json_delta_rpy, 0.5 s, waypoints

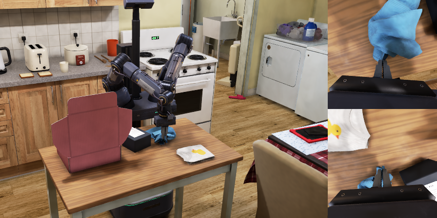R 567 -109 67, 0 0 -100, -13 -99 0, 4. L 400 -2 63, 0 0 -100, -39 -92 0, 2. Base. Camera 2046 -980 943, -80 47 -38, 49 87 3

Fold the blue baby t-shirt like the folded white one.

{"right": {"position": {"x": 3.2, "y": 1.3, "z": 58.6}, "rotation": {"roll": -0.1, "pitch": -0.1, "yaw": -9.1}, "grip": 0.00}, "left": {"position": {"x": -9.0, "y": 17.1, "z": 54.2}, "rotation": {"roll": 0.1, "pitch": -0.1, "yaw": -3.7}, "grip": 0.00}, "base": {"forward": -0.4, "left": 0.1, "turn_left": 0.0}}
